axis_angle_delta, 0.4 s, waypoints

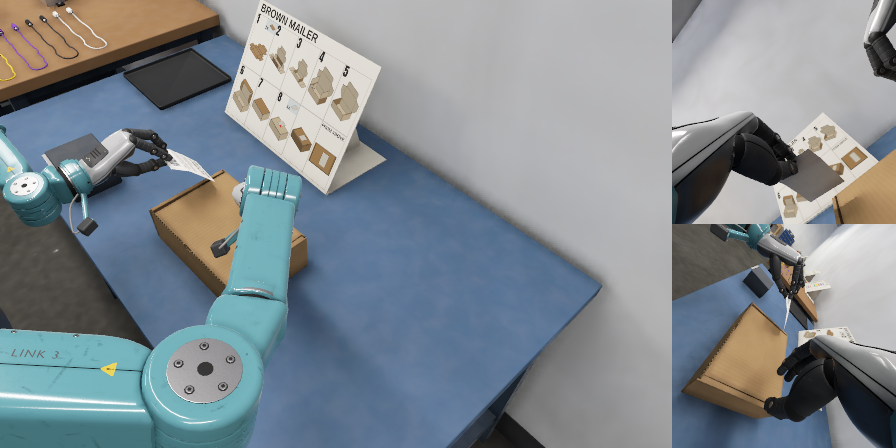R 527 -153 971, 17 3 -99, 28 96 7, 37, tips 15 21 124, 21 73 125, 4 73 125. L 494 96 996, 82 0 -57, -57 0 -82, 0, tips 15 -38 124, 22 -49 125, 4 -51 125. Base. Camera 224 -646 1597, 47 49 -73, 72 -69 0

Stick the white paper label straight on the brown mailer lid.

right position: 3.5 2.2 -1.4; rotation: -0.27 -0.16 0.95 11.1; gripper: 3.7; thumb: 0.0 0.0 0.0; index: 0.0 0.0 0.0; middle: 0.0 -0.1 0.0
left position: 0.9 -9.4 -0.7; rotation: 0.00 0.00 1.00 0.5; thumb: 0.2 -0.7 -0.3; index: -0.1 0.4 -0.2; middle: 0.1 0.3 -0.2
